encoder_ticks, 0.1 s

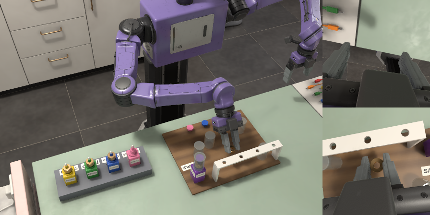R joints 80 31 101 97 -101 -98 98, 623 -87 952, 59 -2 -81, -4 -100 0, 26. L joints 152 70 32 117 -41 -101 67, 433 339 981, 0 0 -100, 0 -100 0, 94. Torso joints 710. Base. Camera 1214 -629 1971, -62 28 -73, 41 91 0
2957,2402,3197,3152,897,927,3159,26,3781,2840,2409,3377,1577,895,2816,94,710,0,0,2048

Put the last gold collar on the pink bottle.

2976,2546,3235,3275,972,888,3143,0,3780,2841,2408,3377,1575,896,2816,94,711,0,0,2048
